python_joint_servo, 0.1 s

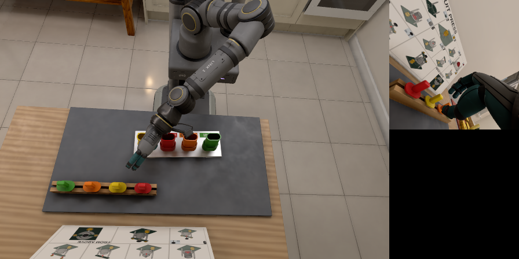R joints -50 57 -75 109 -12 -8 53, 595 -164 125, 32 -48 -82, 79 -35 51, 25, tips 13 21 105, 20 58 105, 5 59 105. Torso joints 496. Base. Camera 805 -59 782, -44 8 -90, -2 100 10
arm.servo_j([-0.878, 0.991, -1.301, 1.901, -0.206, -0.147, 0.925])
arm.gripper.move(0.025)
arm.move_thumb(0.013, 0.021, 0.105)
arm.move_index(0.020, 0.058, 0.105)
arm.move_middle(0.005, 0.059, 0.105)
torso.move(0.496)
base.move(0.000, 0.000, 0.000)

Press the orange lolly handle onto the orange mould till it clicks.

arm.servo_j([-0.546, 0.929, -1.101, 1.674, -0.528, -0.151, 0.722])
arm.move_thumb(0.013, 0.020, 0.105)
arm.move_index(0.021, 0.058, 0.105)
arm.move_middle(0.005, 0.058, 0.105)
